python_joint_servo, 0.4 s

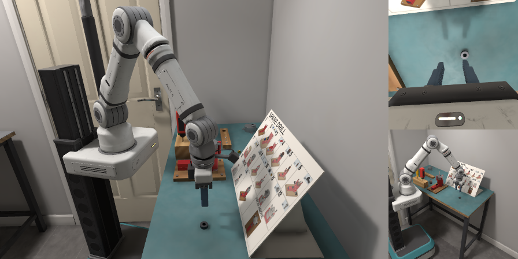R joints 27 33 109 1 38 -42, 509 -228 86, 0 1 -100, 25 -97 -1, 40. Torso joints 535. Camera 667 -790 564, -28 88 -39, 96 28 -5
arm.servo_j([0.473, 0.577, 1.909, 0.015, 0.664, -0.740])
arm.gripper.move(0.040)
torso.move(0.535)

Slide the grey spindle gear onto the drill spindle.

arm.servo_j([0.520, 0.700, 1.846, 0.008, 0.598, -0.781])
